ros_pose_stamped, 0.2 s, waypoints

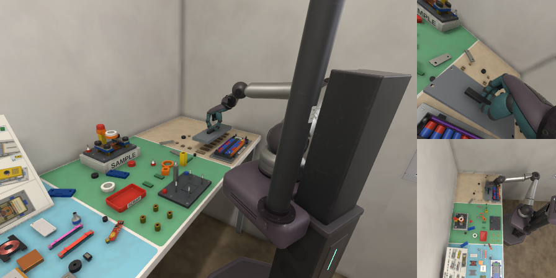R 536 -54 100, 1 0 -100, 88 48 0, 11, tips 15 34 124, 24 60 125, 5 59 125, -10 43 56, -22 42 51. Base. Camera -301 518 487, 77 -50 -41, -52 -85 6
pose: {position: {x: 0.5356, y: -0.0544, z: 0.1003}, orientation: {x: 0.510, y: 0.860, z: 0.000, w: 0.003}}
gripper: {position: 0.0106}
thumb: {thumb_x: 0.0150, thumb_y: 0.0340, thumb_z: 0.1238}
index: {index_x: 0.0238, index_y: 0.0599, index_z: 0.1252}
middle: {middle_x: 0.0054, middle_y: 0.0594, middle_z: 0.1250}
ring: {ring_x: -0.0101, ring_y: 0.0426, ring_z: 0.0557}
little: {little_x: -0.0221, little_y: 0.0422, little_z: 0.0507}
base: {forward: 0.0000, left: 0.0000, turn_left: 0.000}

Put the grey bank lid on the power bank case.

pose: {position: {x: 0.4903, y: -0.1017, z: 0.0988}, orientation: {x: 0.505, y: 0.863, z: 0.000, w: 0.002}}
gripper: {position: 0.0000}
thumb: {thumb_x: 0.0170, thumb_y: 0.0530, thumb_z: 0.1166}
index: {index_x: 0.0217, index_y: 0.0498, index_z: 0.1211}
middle: {middle_x: 0.0051, middle_y: 0.0487, middle_z: 0.1201}
ring: {ring_x: -0.0106, ring_y: 0.0421, ring_z: 0.0564}
little: {little_x: -0.0217, little_y: 0.0422, little_z: 0.0506}
base: {forward: 0.0000, left: -0.0001, turn_left: 0.000}
